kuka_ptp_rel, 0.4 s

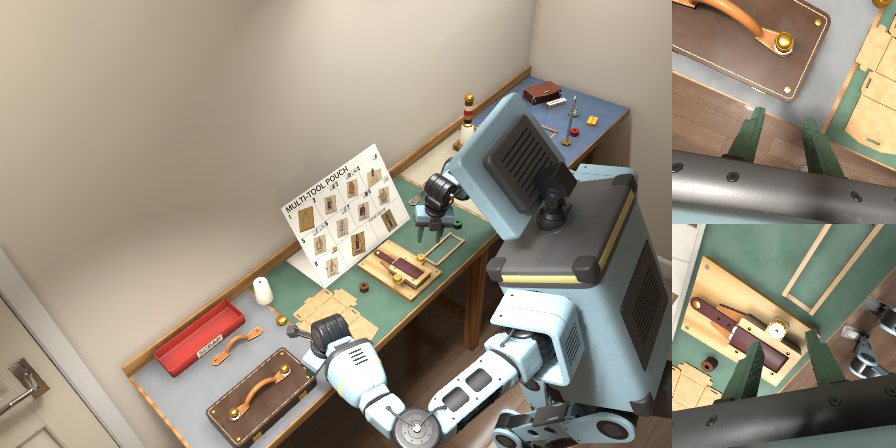R joints 105 30 -73 111 -105 99 134, 483 -95 931, 16 4 -99, -82 -55 -15, 45. L joints 98 76 -67 104 -103 77 28, 531 454 931, 35 0 -94, 0 -100 0, 41. Torso joints 394. Base. Camera -91 1047 2213, 46 -57 -68, -83 -55 -11

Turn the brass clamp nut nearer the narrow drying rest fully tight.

R: PTP_REL {A1 -0.54, A2 7.90, A3 2.62, A4 12.28, A5 -2.34, A6 -1.54, A7 3.07}
L: PTP_REL {A1 -0.04, A2 0.00, A3 -0.01, A4 -0.14, A5 0.04, A6 -0.08, A7 -0.12}
